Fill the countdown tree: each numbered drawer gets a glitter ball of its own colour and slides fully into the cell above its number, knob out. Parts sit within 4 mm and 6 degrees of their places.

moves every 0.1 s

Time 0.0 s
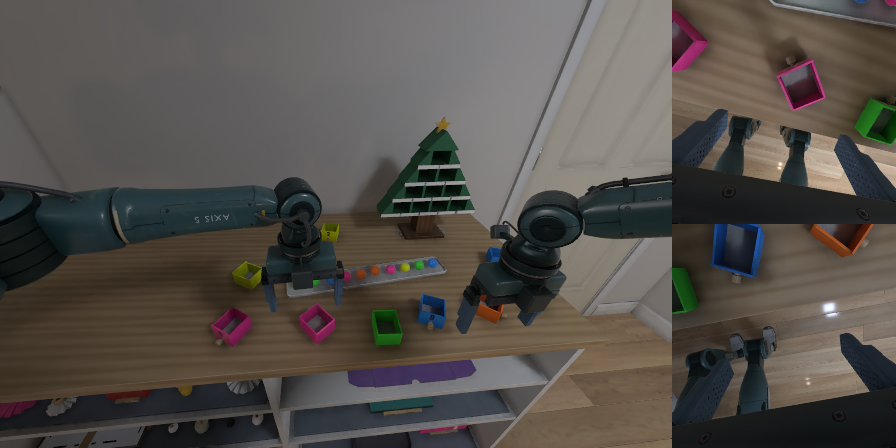C532 R567600321500600501599500514110e616512273 L484601330500600500599500514110e416539298 E493532

R500500500500500500460 L500500500500500500460
R505501496500501500460 L495499499501500500460
R512501490500503500460 L486497497501500500460
R521502482500506500463 L477495495502500501460
R527503477500508500500 L469494493504500501460
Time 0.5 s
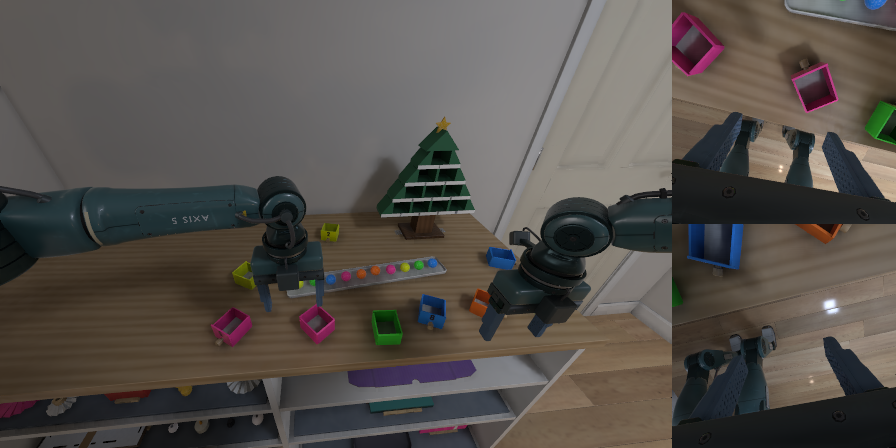C532 R574601315499600501600501508074e621516267 L477600329500600502599500514079e411538296 E493532

R529504474499508499500e516510462 L465493492504500501460
R531505472499508499500e505491461 L461492492504500500462
R535504471499509499500e496476460 L455491491505500501500
R535504470499510500500 L450490489505500501500
R529503474499508500500 L444489488506500501500
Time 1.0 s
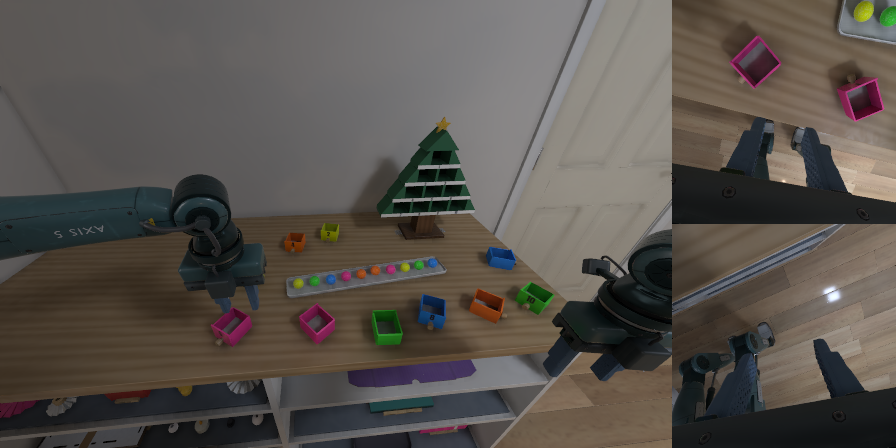C532 R591603301499600500600501491060e623512246 L453595324499599512599500514036e391536283 E493532

R520502482500506499500 L440488487506500501500
R511502491 L436487487507500501500
R504501497 L436488487507500501500e463504441
L436488487506500502500e468505438
L437487486506500502500
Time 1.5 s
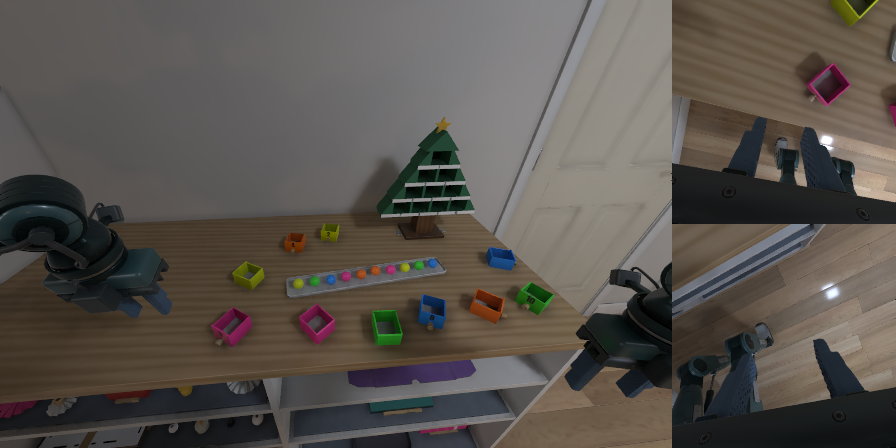C532 R595604298500600500599500488060e621508241 L420588317497597524599500513036e370538253 E493532

L436487486507500501500
L436487487507499501500
L439488487506499501500
R500500500 L447489489505500501500
L461492492504500501500
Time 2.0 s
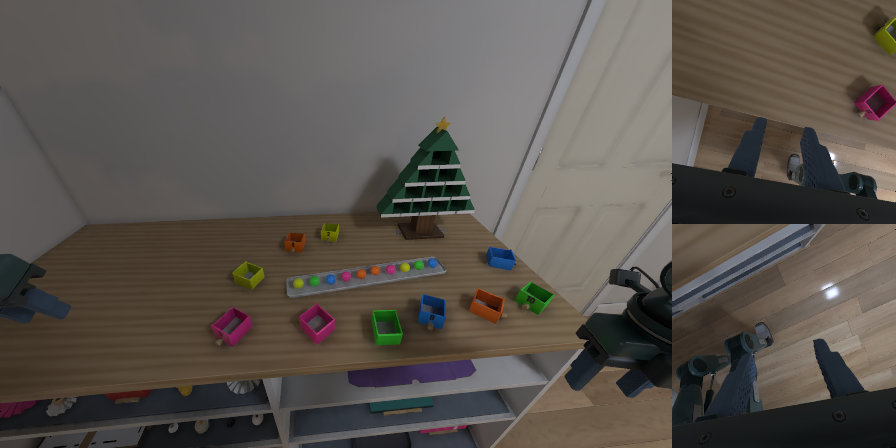C532 R595604298500600500599500488060e621508241 L389582310496593535599499514036e364546223 E493532

L475495495503500501500
L488498498
hold
hold
hold
L508502504498495500500
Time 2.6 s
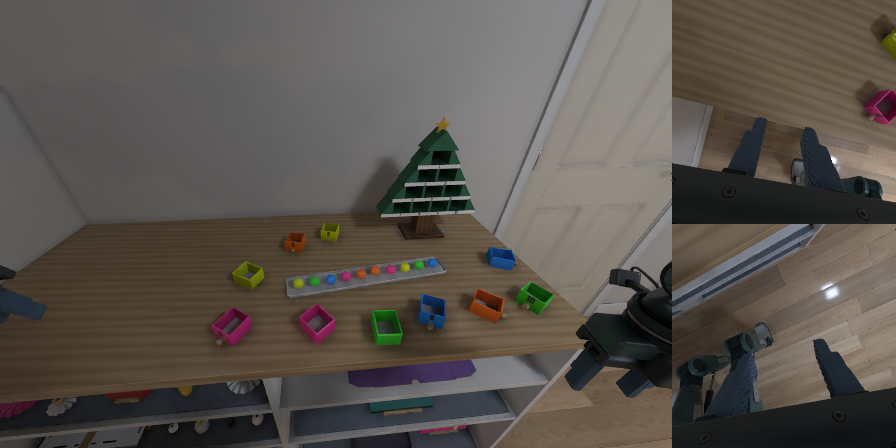C532 R595604298500600500599500488060e621508241 L384581309495593537599500514036e364547218 E493532

L518505509496488500500
L533510517493479499500
L545514523491472497500e507479564
L555517527490467495500e516478576
L557516529491464494500
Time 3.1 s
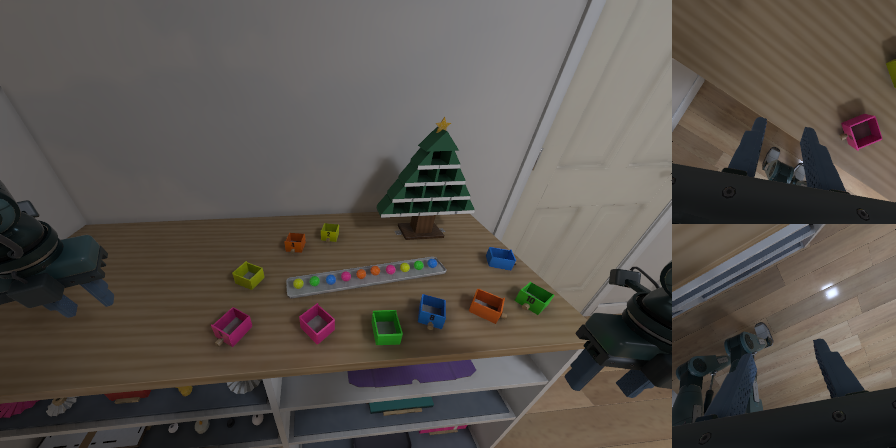C532 R595604298500600500599500488060e621508241 L403587318487597521586500552036e367539245 E493532

L559517529491464493500
L560516529492464491500
L562516529494464490500
L563516530496464489500e539505548
L563516532497464488500e539507541
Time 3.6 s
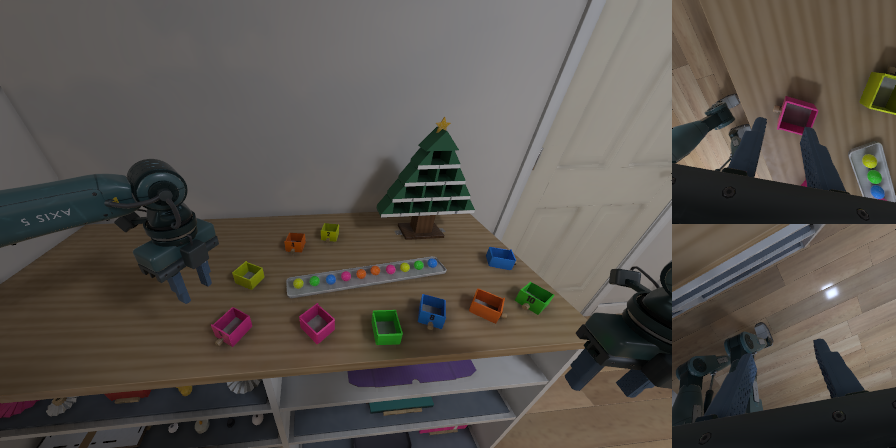C532 R595604298500600500599500488060e621508241 L435596334496600500535501594036e386538279 E493532

L562516533498464488500e539511535
L562516533500464488500e538511529
L563516534502463487500
L562515536504463487500
L562515537505463488500
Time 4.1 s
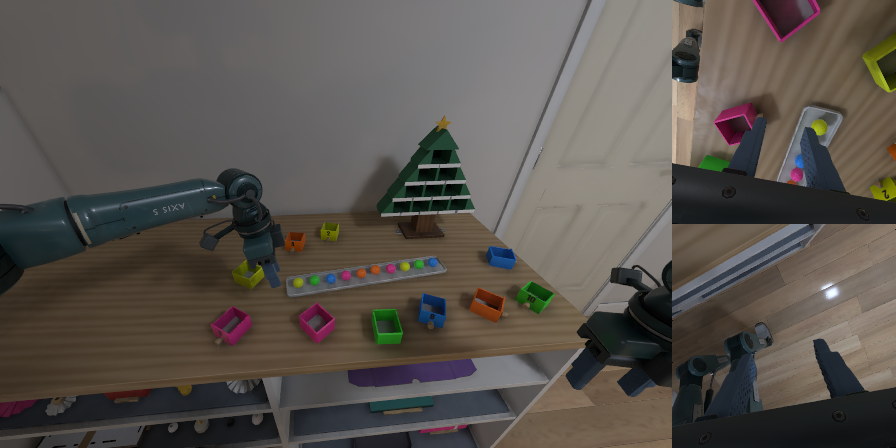C532 R595603298500600500599500488060e621507240 L469604352518598504469501595036e407544295 E493532

L560515537507464489500
L560516538508464490500
L555520537508468491500
L546523534508473493500
L531520525506482496500
